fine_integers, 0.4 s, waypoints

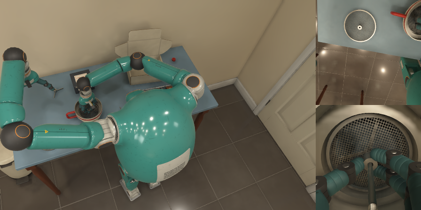R 335 204 874, -1 2 -100, -13 99 2, 6, tips 0 -12 145, 12 10 146, -12 11 147. L 322 420 1182, 0 0 -100, 0 -100 0, 126, tips 0 75 145, 12 -74 147, -12 -74 147. Base. Camera -442 361 2129, 42 -35 -84, -51 -85 11
33515,20411,87381,2025,-31216,-303,590,0,-1246,14516,1151,1030,14647,-1152,1077,14659,32231,41960,118187,-31403,8,-53,12610,0,7512,14546,1151,-7406,14655,-1152,-7406,14655,0,0,0

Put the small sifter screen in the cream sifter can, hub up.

33508,20423,85255,2035,-31236,-317,0,0,-946,14416,1152,830,14547,-1152,777,14559,32224,41955,118218,-31404,8,-58,12610,0,7512,14546,1152,-7406,14655,-1151,-7406,14655,-4,-13,0
